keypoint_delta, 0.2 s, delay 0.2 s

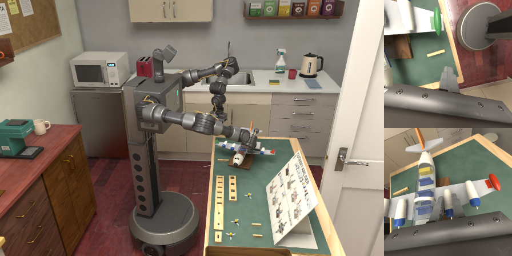R 349 971 1577, 27 67 70, 94 0 -35, 19. L 154 945 1794, 0 100 0, -81 0 58, 0. Base. Camera 1080, -1 46 89, 100 2 0

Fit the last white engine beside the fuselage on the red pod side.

R499511501505502494486503501 L501501499500499501500499501 B500500500
